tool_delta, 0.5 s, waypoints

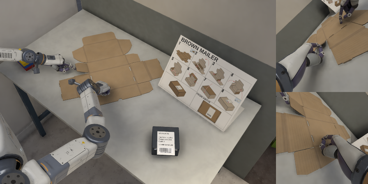R -194 1211 923, -1 100 2, 44 -2 90, 0, tips 32 78 94, 28 110 121, 6 40 64, -10 38 59, -22 38 54. L -407 1205 1090, 24 97 9, -91 26 -33, 0, tips 33 -78 94, 27 -110 121, 5 -40 64, -10 -38 59, -22 -38 55. Base. Camera 1219, 0 79 62, 100 0 0

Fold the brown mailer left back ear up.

R499493523512498499500t501500500i500467505m500500501r500500500l500500501 L497473486502501500500t501500501i504490495m500500500r500500500l500501500 B500500500
